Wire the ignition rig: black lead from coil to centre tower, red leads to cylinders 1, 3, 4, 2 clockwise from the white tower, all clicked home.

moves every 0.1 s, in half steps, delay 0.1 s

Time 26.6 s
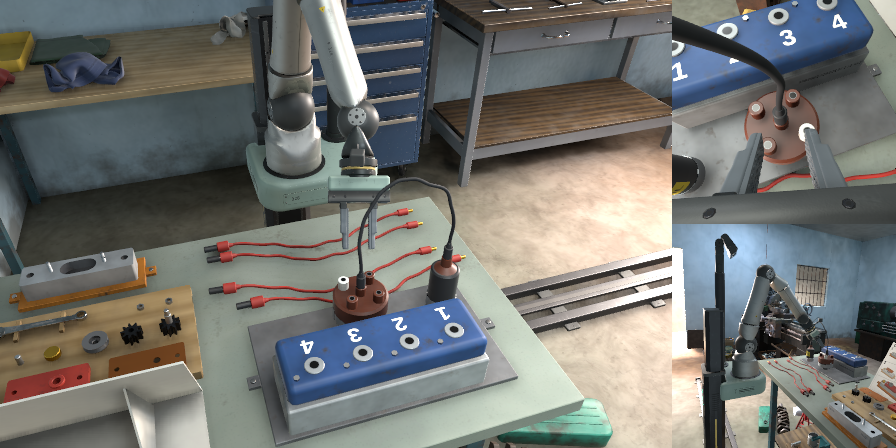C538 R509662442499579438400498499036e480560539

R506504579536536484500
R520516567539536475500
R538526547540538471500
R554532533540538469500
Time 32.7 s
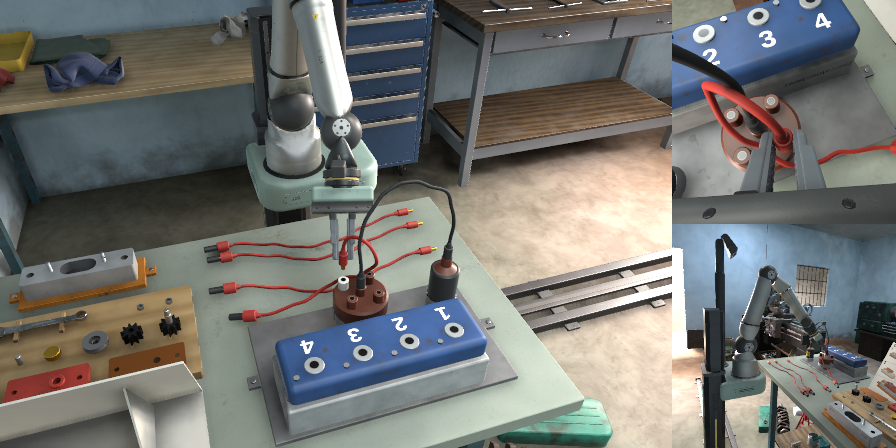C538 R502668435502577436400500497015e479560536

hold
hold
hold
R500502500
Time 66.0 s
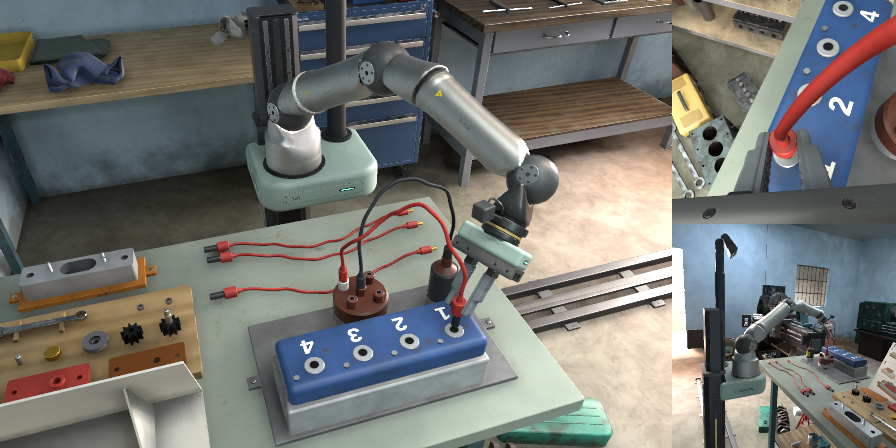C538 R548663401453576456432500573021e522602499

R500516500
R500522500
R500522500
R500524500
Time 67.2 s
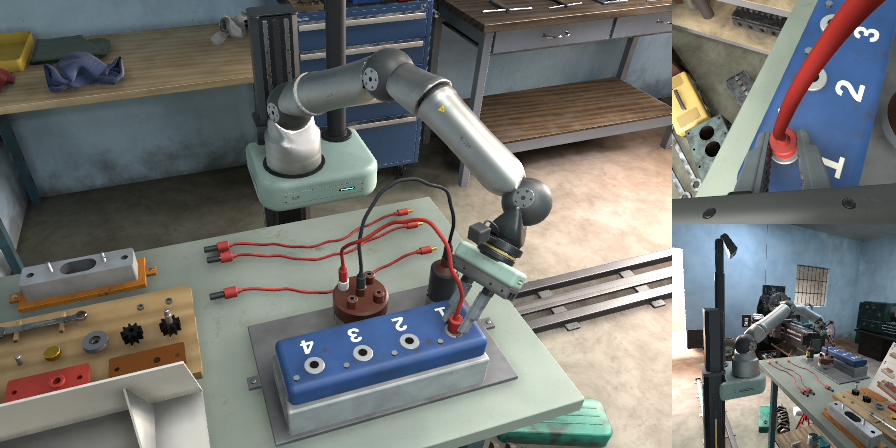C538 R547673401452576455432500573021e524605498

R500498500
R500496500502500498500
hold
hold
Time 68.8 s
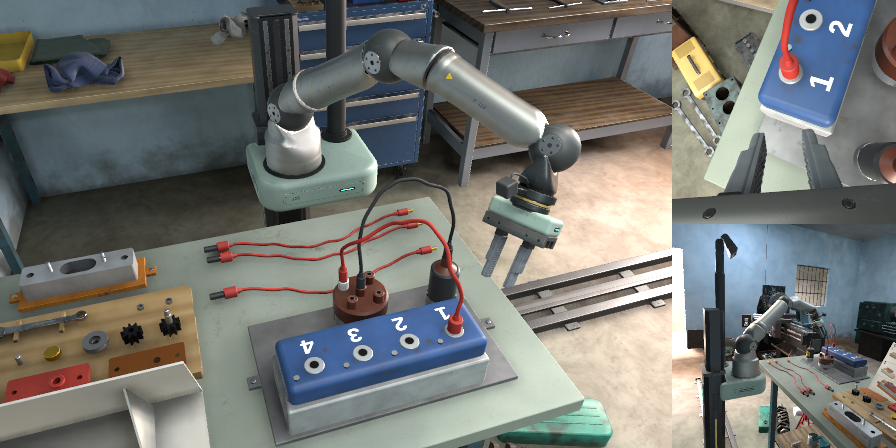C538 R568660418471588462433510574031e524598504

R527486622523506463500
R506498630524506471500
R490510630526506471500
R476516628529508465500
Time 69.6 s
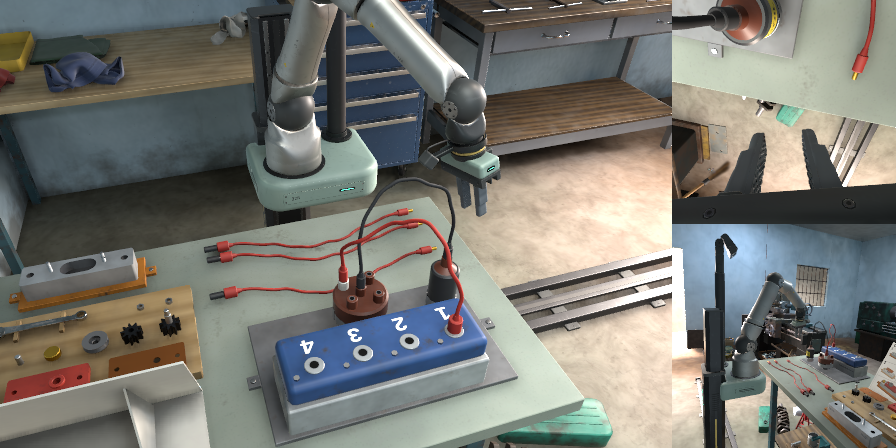C538 R565663470526596500449514585031e494567525

R439542567526510467500
R436550548523512475500
R434560528521514478500
R434564512521514476500
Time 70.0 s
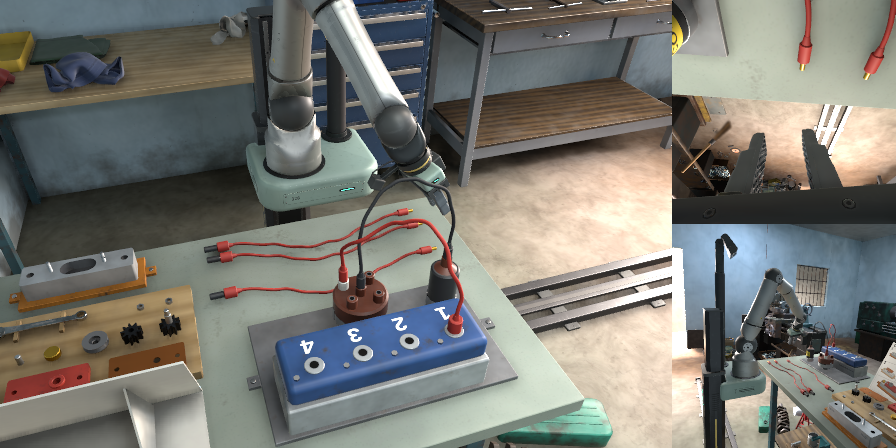C538 R552673483549586513460508591031e481563529

R439564501522512472500
R448556494520510468500e436542415
R463542493516508470500e435544423
R475528493511506477500e450536445
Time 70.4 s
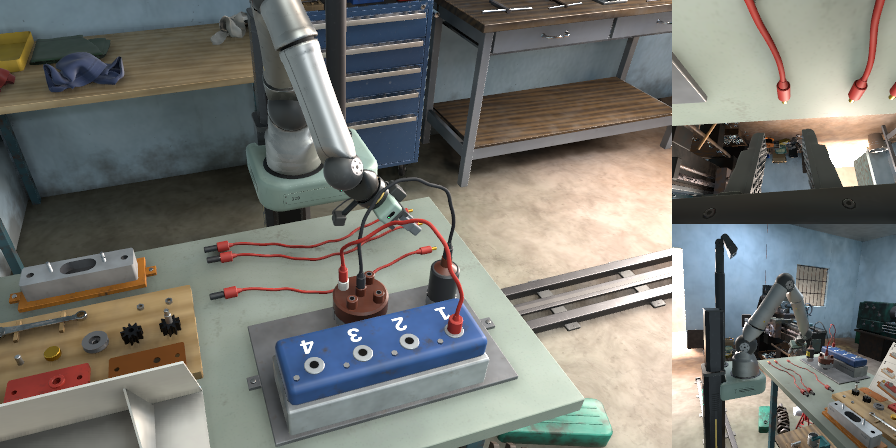C538 R540686483568571520470502595031e470569515

R486516498508504487500e470524468
R494506499
hold
hold
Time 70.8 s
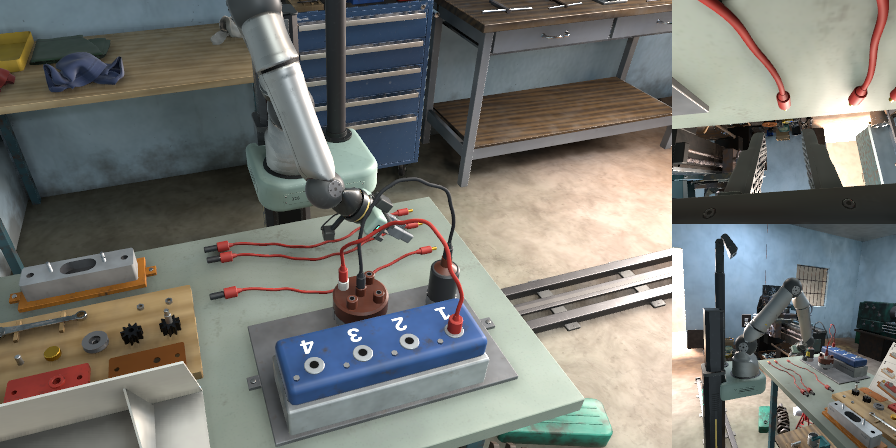C538 R537688482574564521472500596031e462575507

hold
R513516506500500500495
R527532509
R537544513500498502500
R539548513
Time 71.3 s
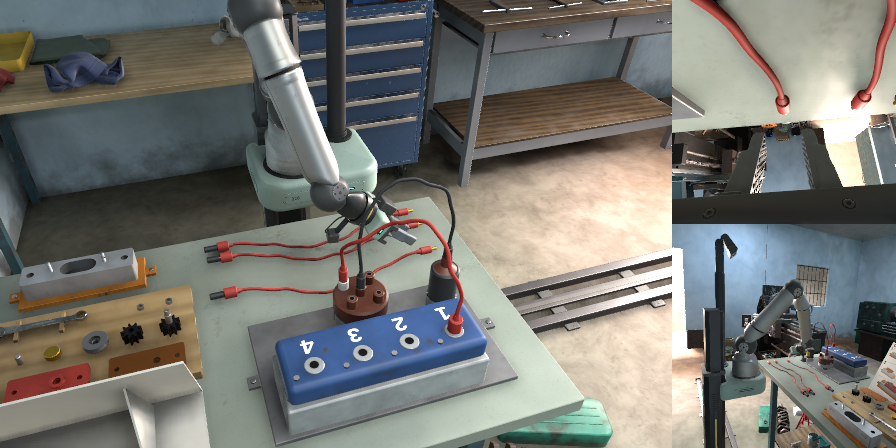C538 R540692483574564522472500596031e463577503

R535542510
R527532507
R521526507
R515522506
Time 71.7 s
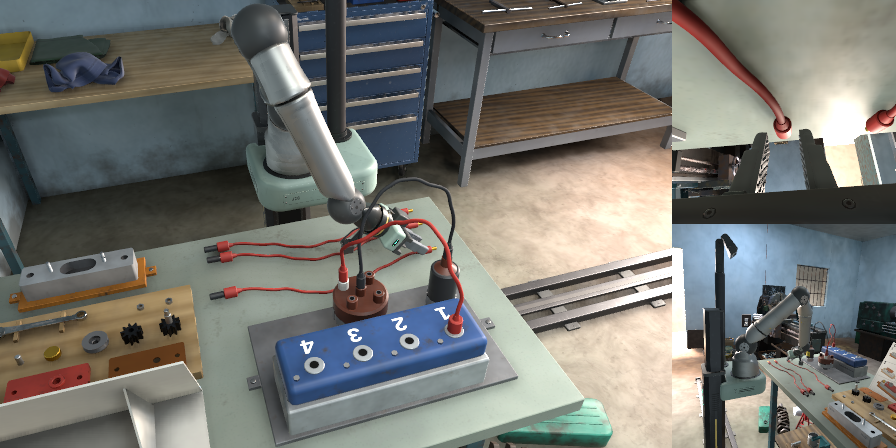C538 R548701486573564522471500596026e465585494

R508512503
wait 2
R500500500
hold
R500500500500500500474
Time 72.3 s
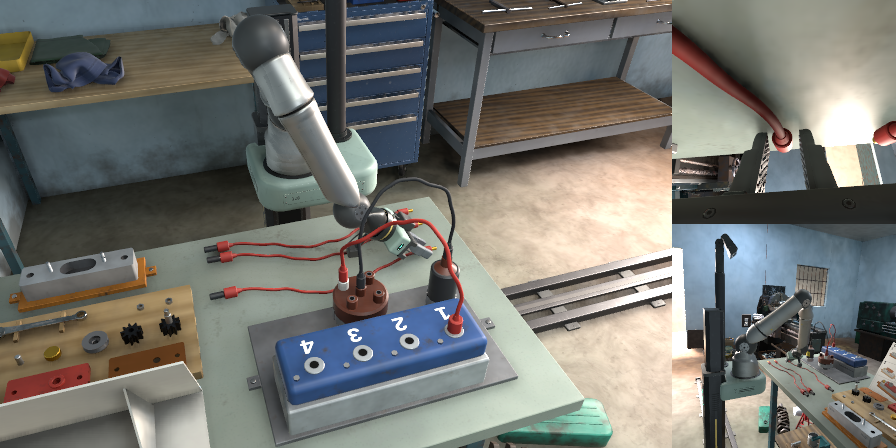C538 R550704486573565522471500596026e465588491

hold
hold
hold
R498488498496496500500
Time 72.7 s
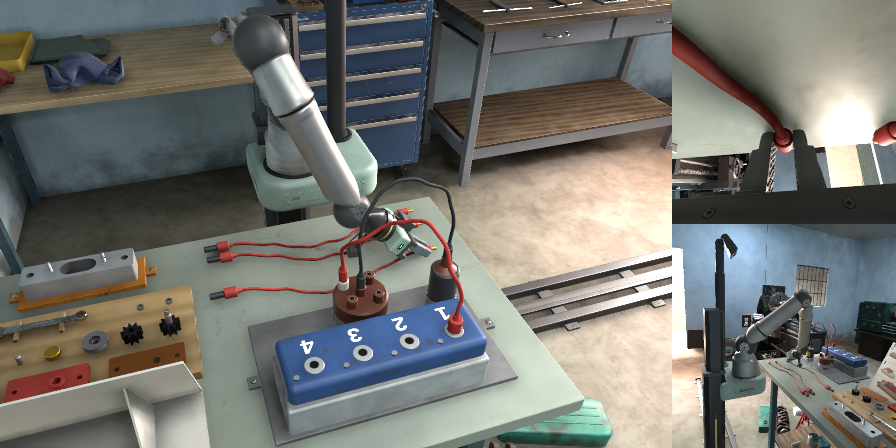C538 R550704486573565522471500596015e465588491

R495468495490490501500
R489444493482484502500
R485420488476478499500
R480402485470472494500
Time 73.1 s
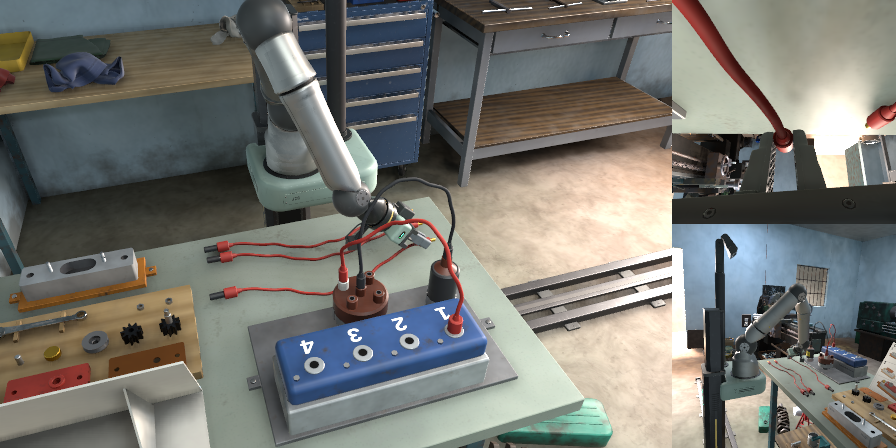C538 R548695485571567522463510592015e467581498

R476392481467468488500
R471394476464464485500
R463406471459464489500
R456424464455464492500
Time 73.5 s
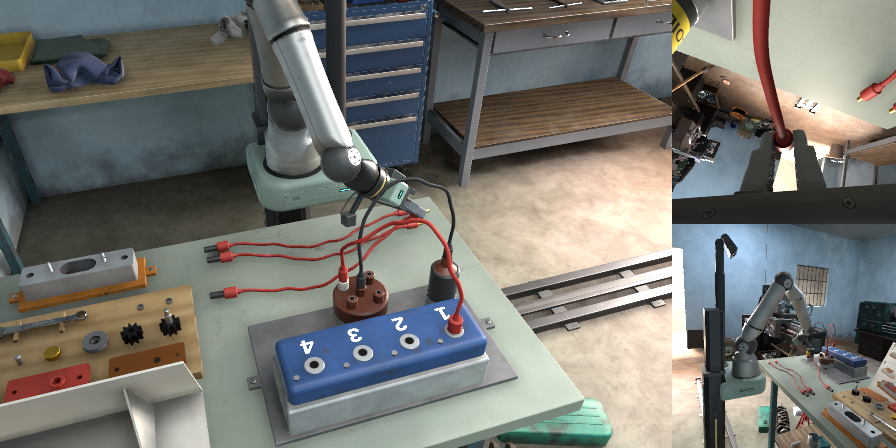C538 R542672480571567521443536574015e466568517

R449444457452466498500
R444464451451466502500
R440478448451466504500
R434488445449468506500
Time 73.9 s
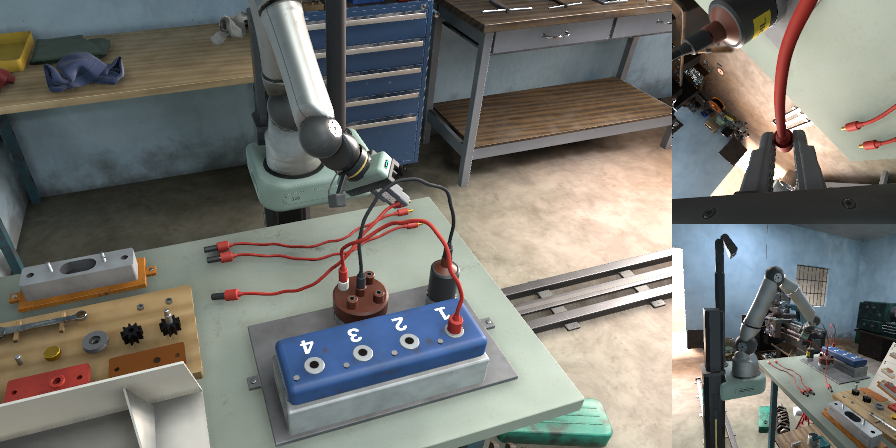C538 R530661471567573514428558539015e465563529

R434492443449468506500
R436492444449466504500
R436490444449466504500
R434490445449468506500
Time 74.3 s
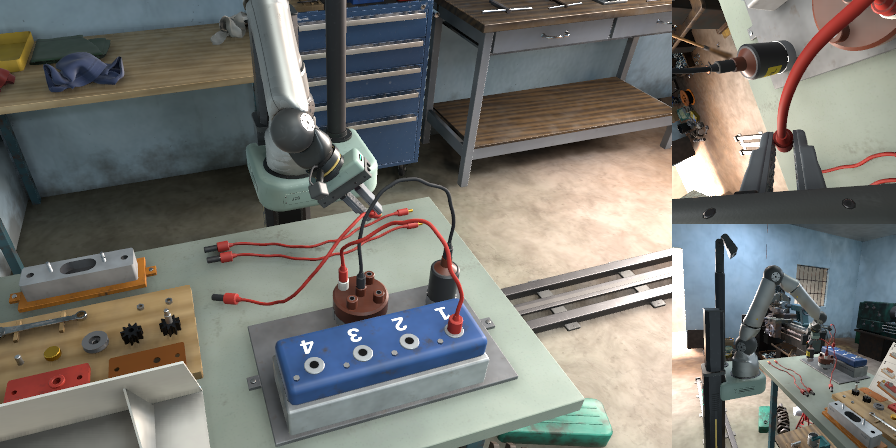C538 R516659458563578500422563495015e462562531

R436490444449468506500
R436490444449466508500e470504498
R434490443448466510500
R438492444446466513500
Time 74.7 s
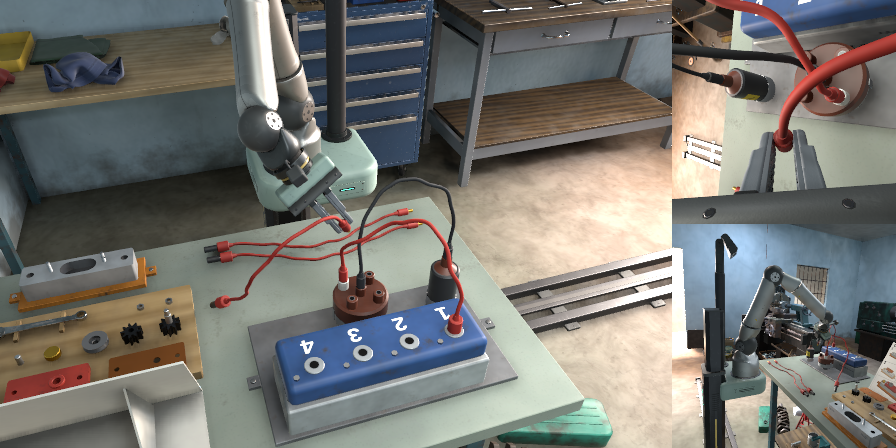C538 R501656446560578485426548453015e457562531

R447496441445464517500
R478512437451466520500
R521536432459472519500
R552550438468478516500
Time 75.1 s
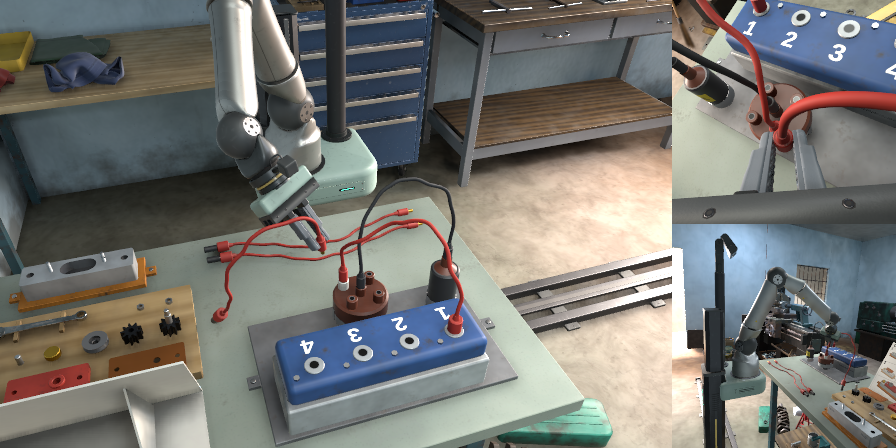C538 R493658432556577471439515422015e451565528

R560548453479486509500
R550538468489492505500
R537530480
R522518489498500500500
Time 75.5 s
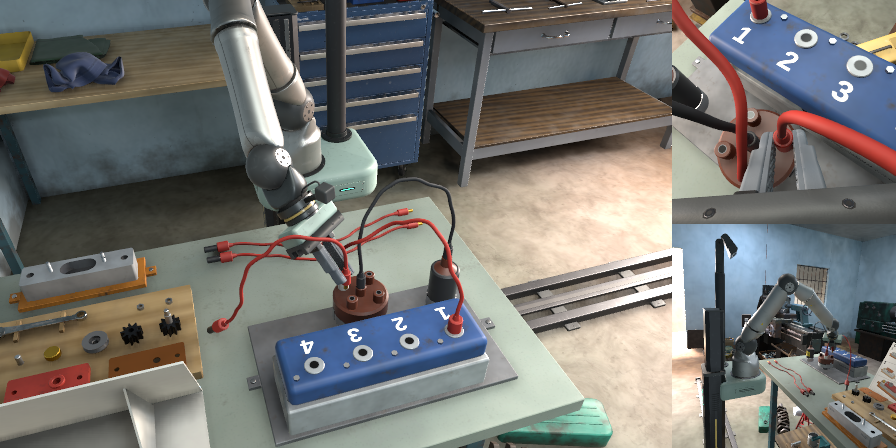C538 R505667423555577466447501415015e449571515

hold
hold
hold
hold
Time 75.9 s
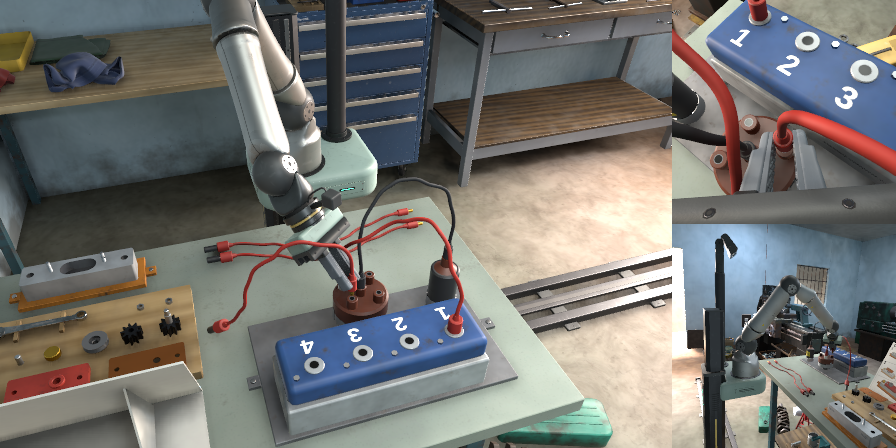C538 R506669422555576465446500416015e449573513

hold
hold
hold
hold
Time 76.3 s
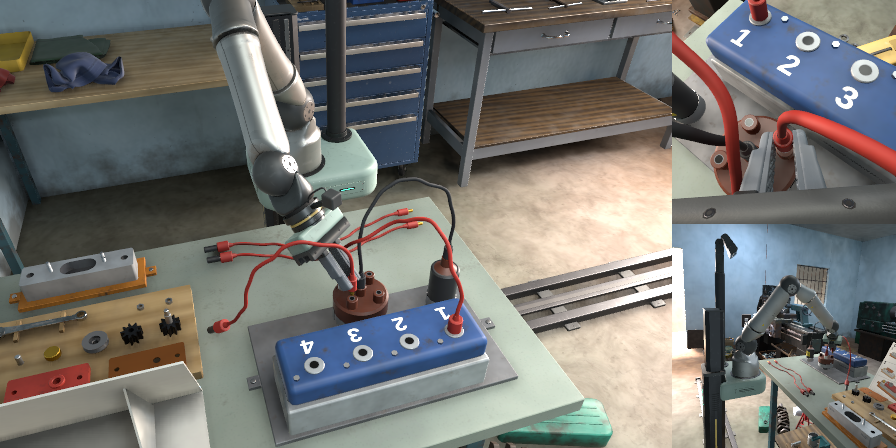C538 R506669422555576465446500416015e449573513

hold
hold
hold
hold
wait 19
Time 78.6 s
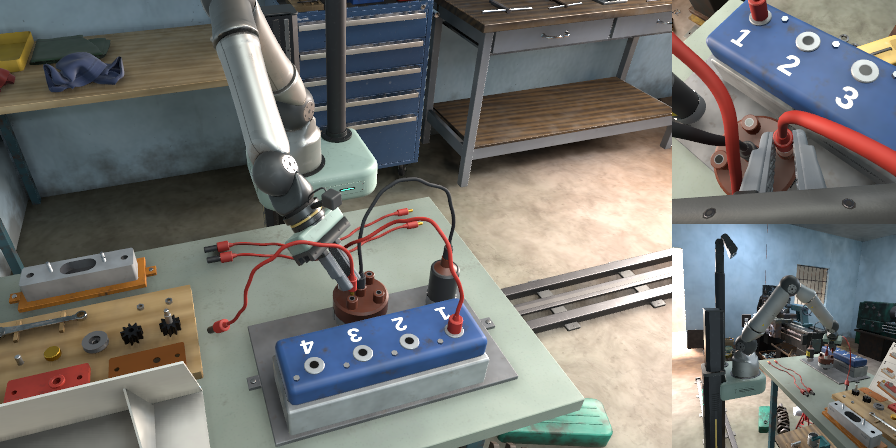C538 R506669422555576465446500416015e449573513

hold
hold
hold
hold
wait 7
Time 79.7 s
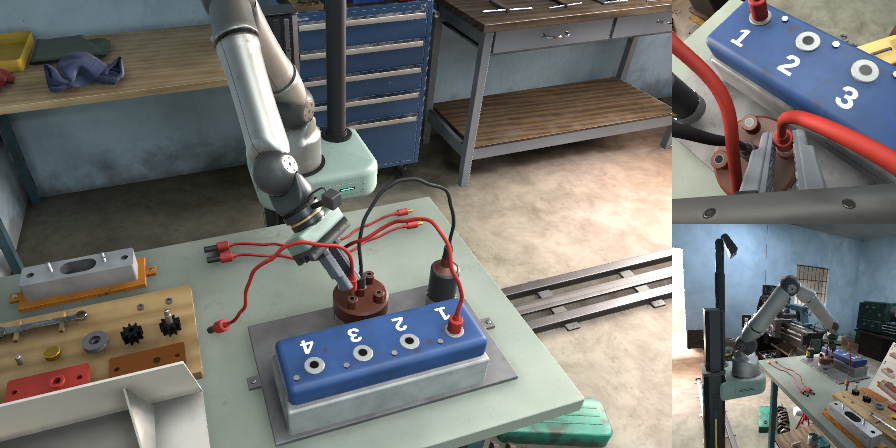C538 R506669422555576465446500416015e449573513

hold
hold
hold
hold
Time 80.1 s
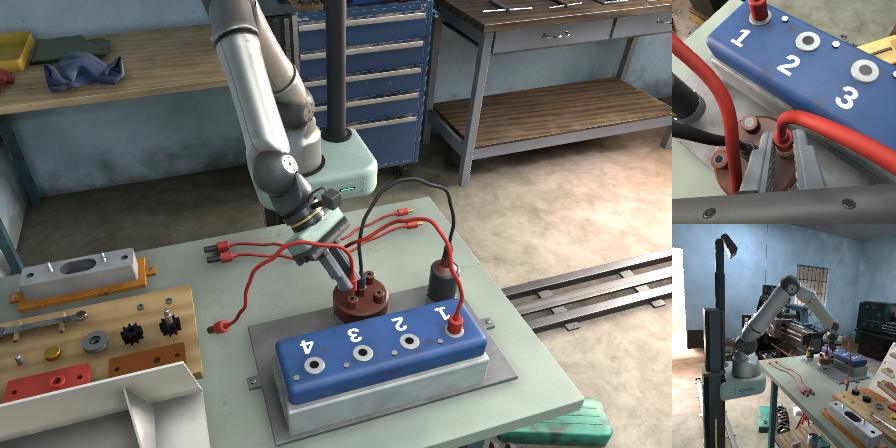C538 R506669422555576465446500416015e449573513

hold
hold
hold
hold
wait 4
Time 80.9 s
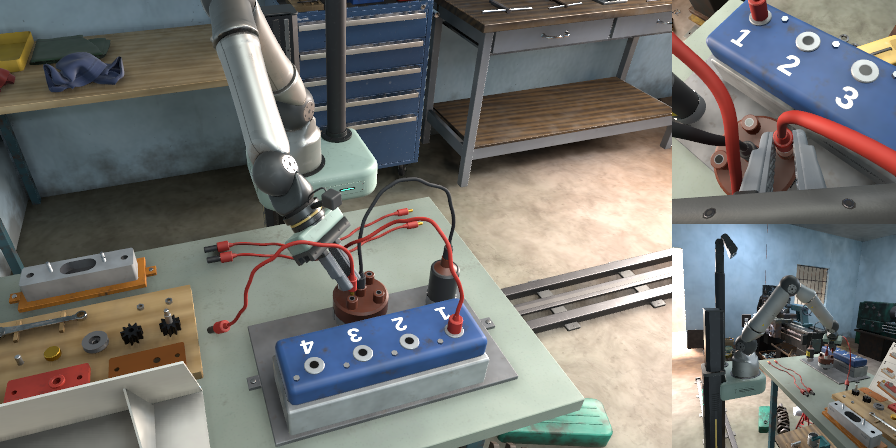C538 R506669422555576465446500416015e449573513

hold
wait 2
R502508500
R502516500
R500518500
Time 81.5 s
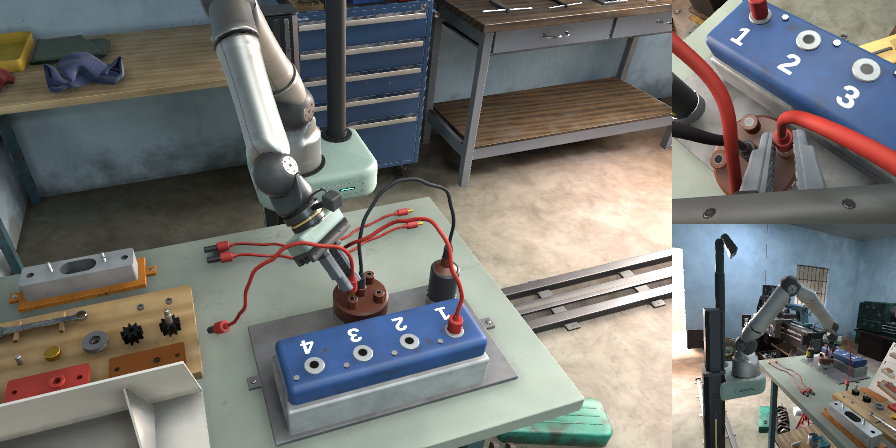C538 R507670422555576466446500416015e449573512

R500516500
R500520500
R500526500
R500526500
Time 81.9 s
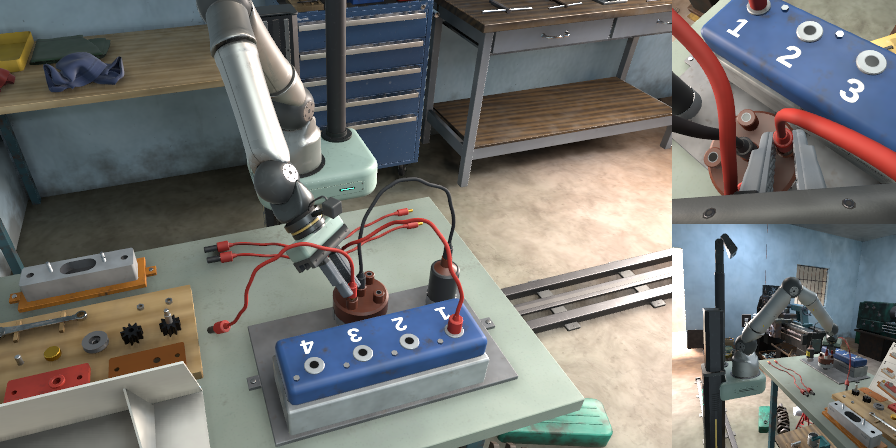C538 R506674422555576465446500416015e448575510

R500526500500500502500
R500522500
R500516500
R500508500
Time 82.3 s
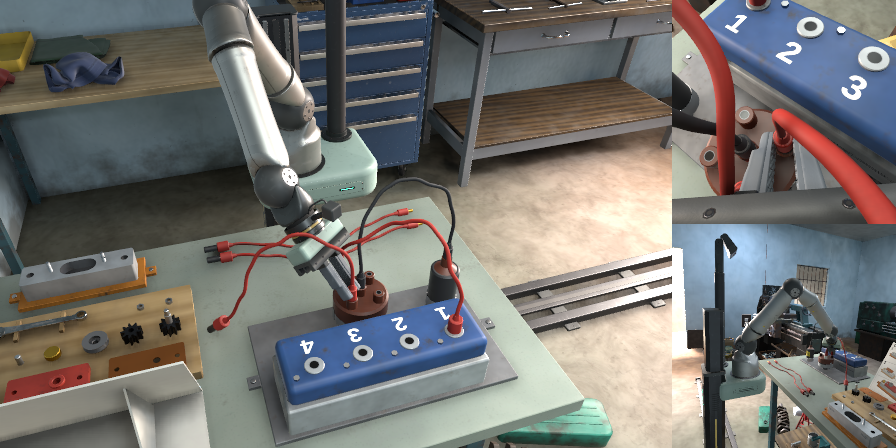C538 R506675422555575464447499415015e446576509

R500498500
R500496500
hold
hold
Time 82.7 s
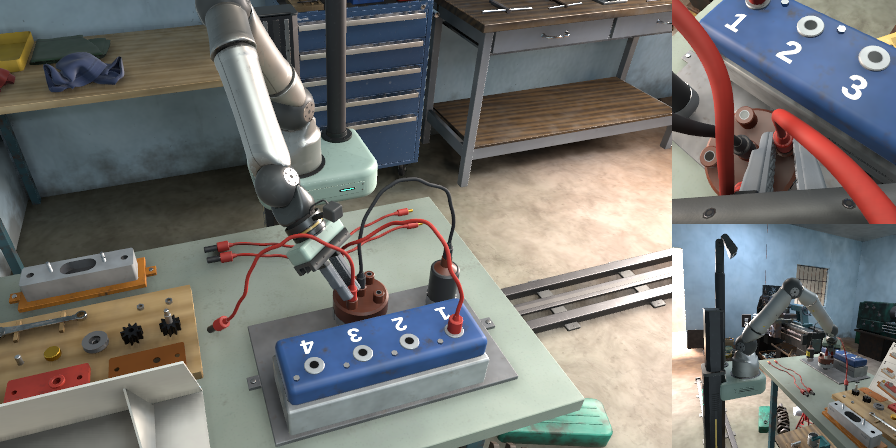C538 R506675422554576465447500415015e447576509

R500496500500500500510
hold
hold
hold
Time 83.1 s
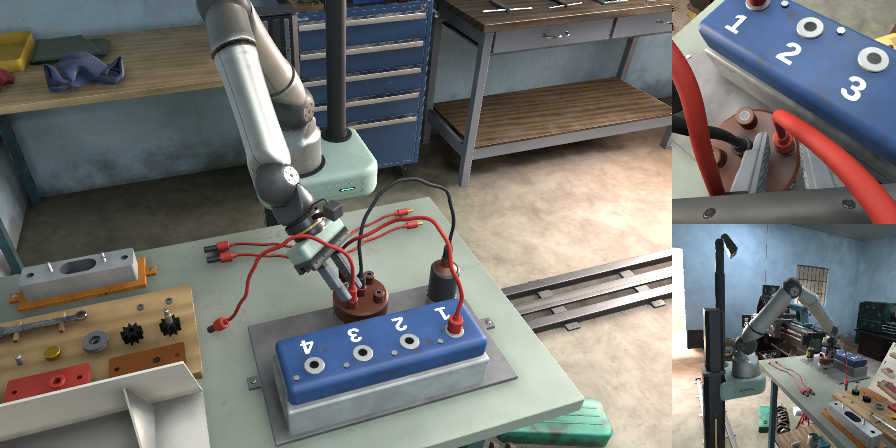C538 R506674422554576465447500415025e447575510

R498498502502506498500
R491490505507514495500
R485480508511524493500
R481474510513532490500
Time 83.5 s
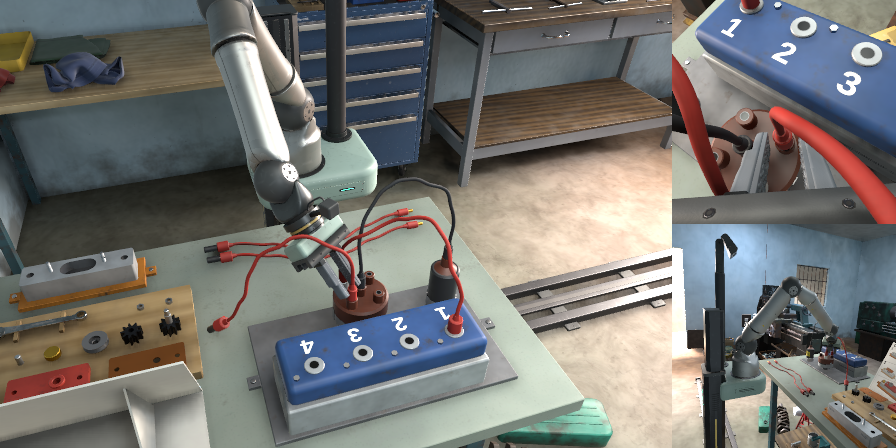C538 R505673423554576464440504420025e448574511

R478470515516538488500
R469468526515540490500
R460468549511534495500
R452470577504522500500
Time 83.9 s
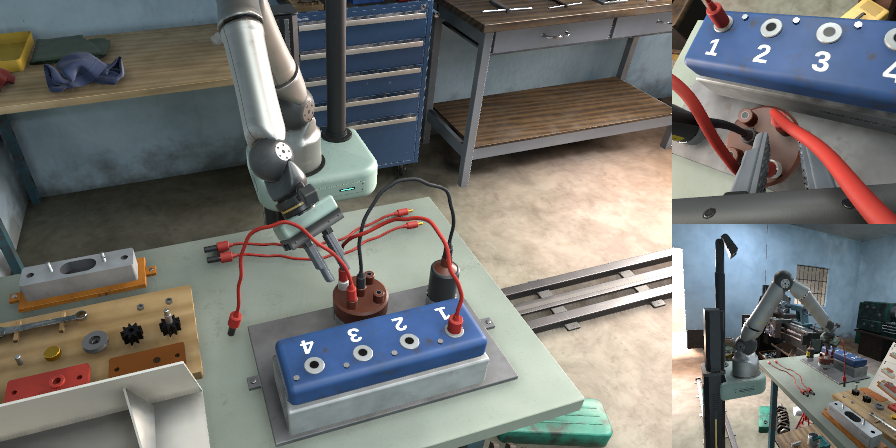C538 R499666427548577458421517441025e452568520

R437482587511510511500
R421500581528504522500
R408514557534498532500
R400524530529492546500
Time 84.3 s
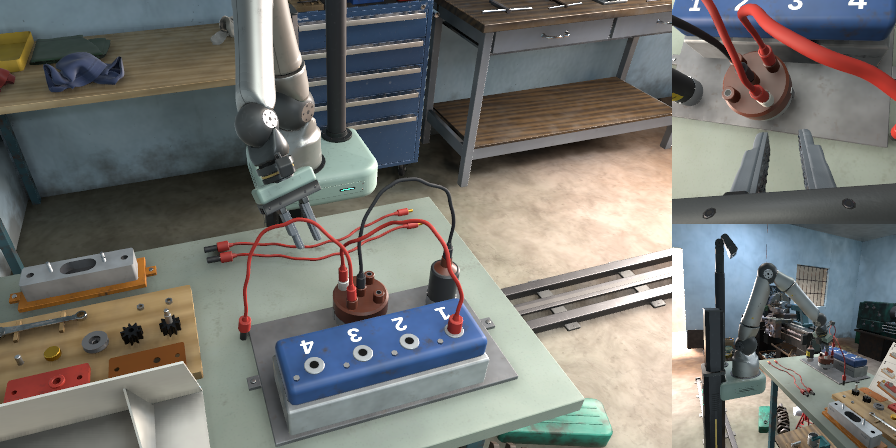C538 R484664445536586465415515449025e460560538

R396528511519490559500
R397528503510492566500
R403522502506494561500
R417518500510494550500
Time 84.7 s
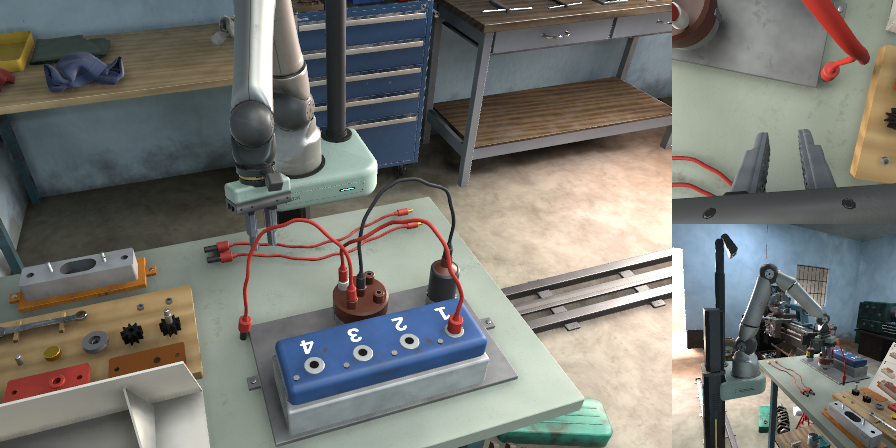C538 R462669448498597477418485445025e463560536

R437514500514496536500
R458510501511498526500
R476506499506498517500
R490504499
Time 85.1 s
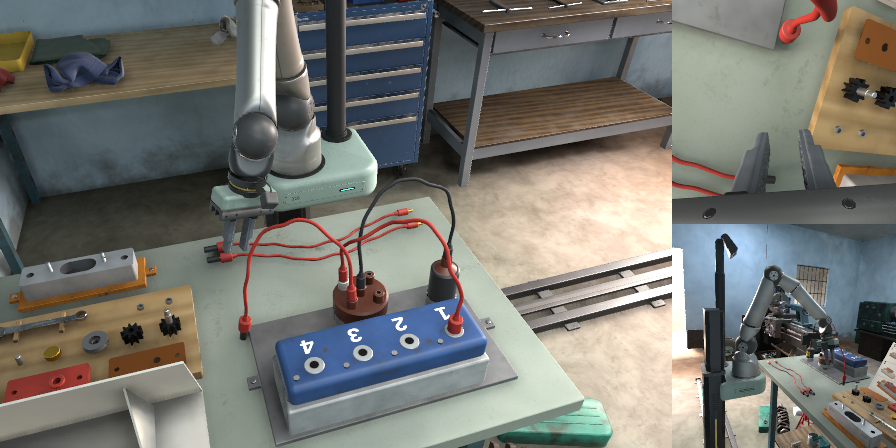C538 R450672449475596484425471441025e464562531

hold
hold
R503508488495500491511
R505516474488498482500
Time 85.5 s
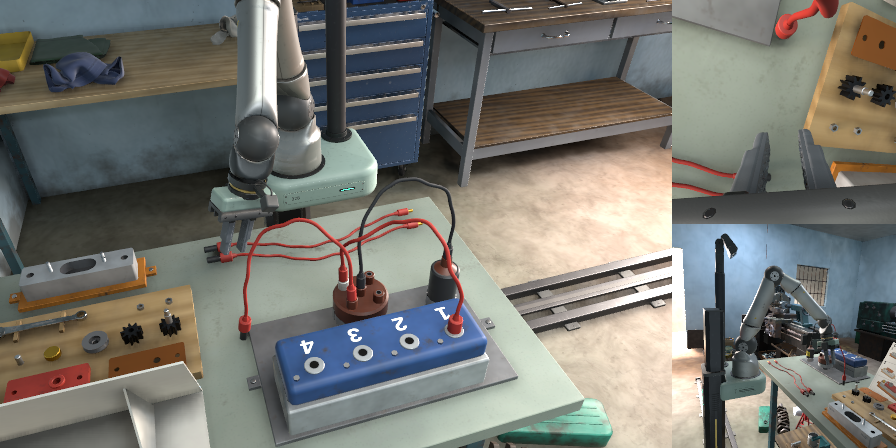C538 R450672448474595484425470441025e464562530

R509526461481496471500
R512534451474494463500
R513538443469494458500
R514540437467494456500
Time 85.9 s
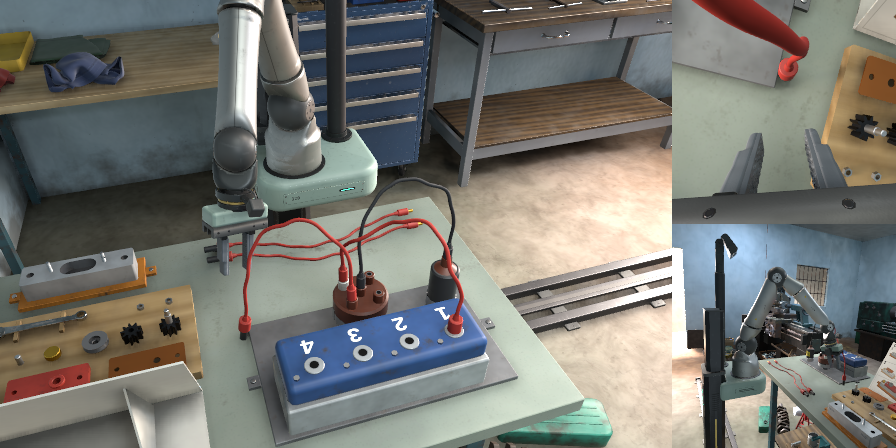C538 R452679439498595469421479443036e458564527

R514546437470496462500
R513550443479496473500
R515548458488498486500
R512542471
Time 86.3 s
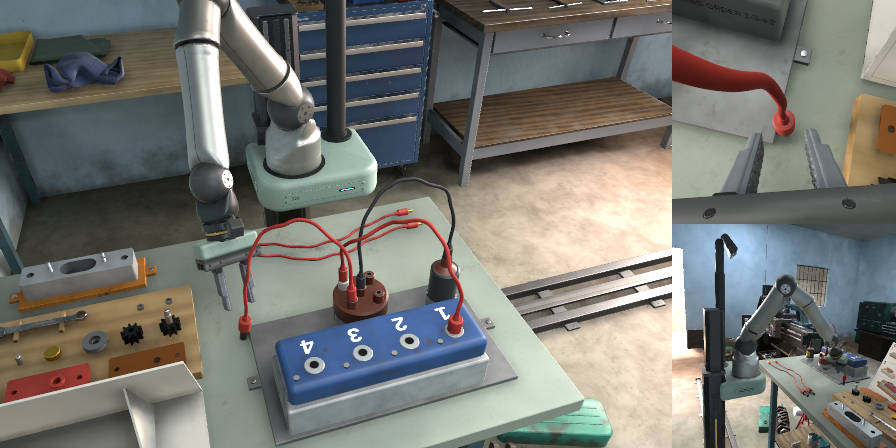C538 R455689426520586453419488443036e436574519

R512534481
R508526485
R503514492
hold
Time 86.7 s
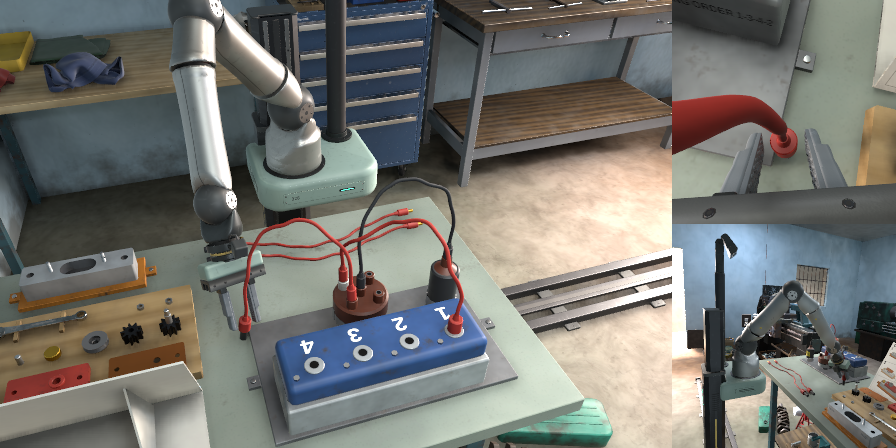C538 R457696422521585451418488443036e433580512

hold
hold
R500500500500500500464
hold
hold
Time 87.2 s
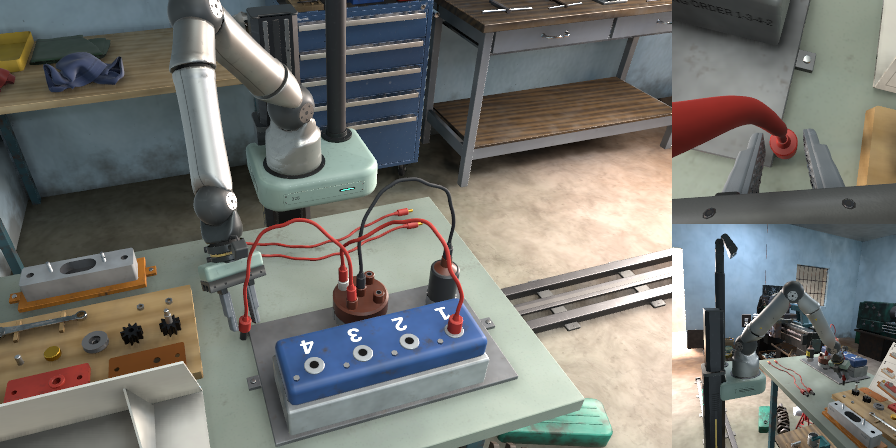C538 R457696422521585451418488444022e433580511

hold
R502496500500498498500
R506480499500494498500
R512458500500490498500
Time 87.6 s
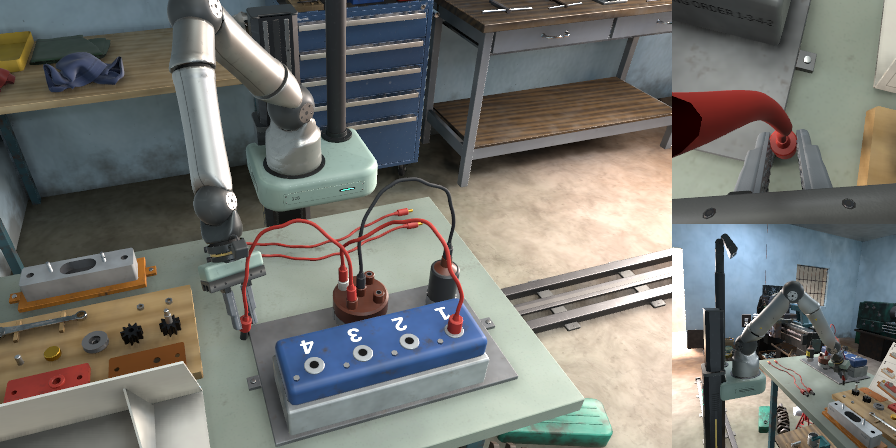C538 R457696422522585452419488443021e433580512

R520434499500484498500
R527414497500480496500
R535402490503472494500e502480531
R549398482503464492500
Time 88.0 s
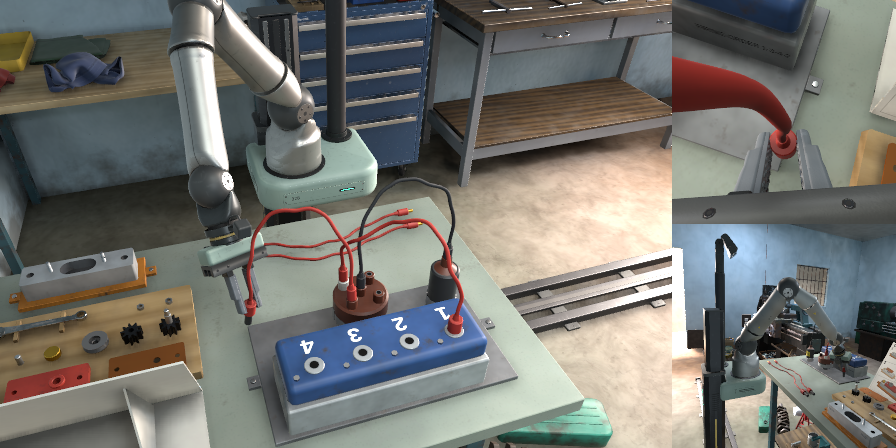C538 R461682422528584454425490434021e433576518

R563412464503454492500
R573430449503448490500
R581452433503444488500
R584468426501442488500
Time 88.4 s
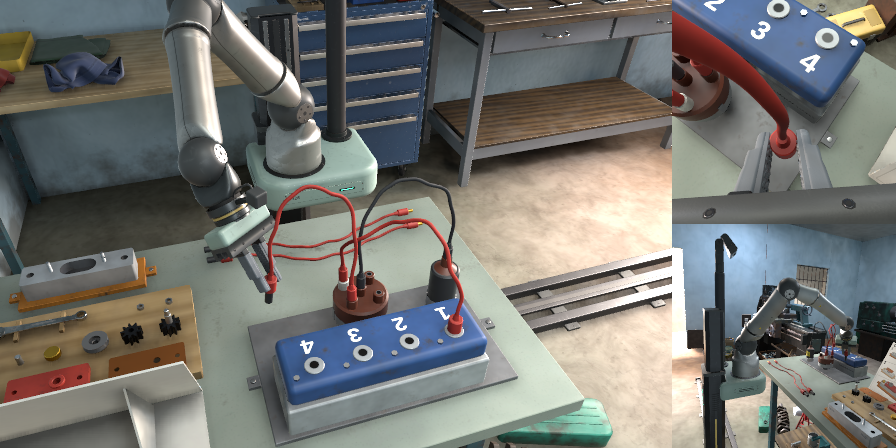C538 R474662414546583469451495413021e431579514

R588480424501444490500
R592490429501448490500
R598500440501454490500
R603508452501462492500
